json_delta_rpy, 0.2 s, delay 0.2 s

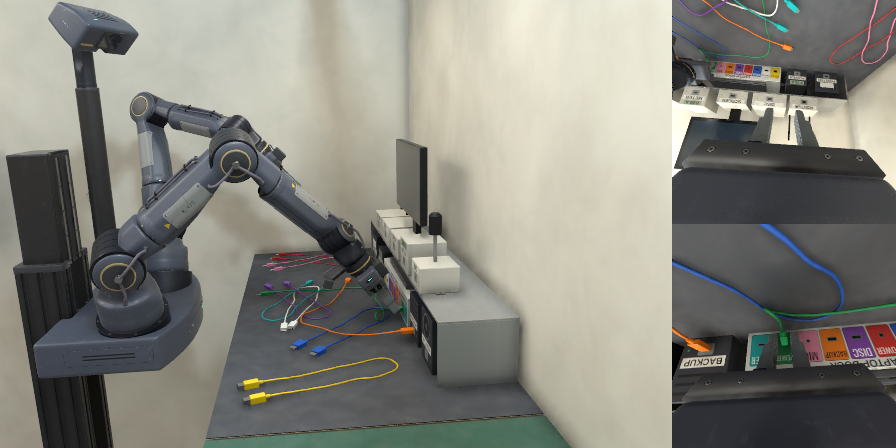R 664 -118 34, 59 -1 -80, 1 100 0, 18. L 445 178 292, 70 0 -71, 0 100 0, 30. Base. Camera 447 -1372 521, 7 97 -22, 100 -8 -4

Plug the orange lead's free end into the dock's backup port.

{"right": {"position": {"x": -13.5, "y": 24.5, "z": 19.6}, "rotation": {"roll": 0.0, "pitch": 0.4, "yaw": 5.1}}}
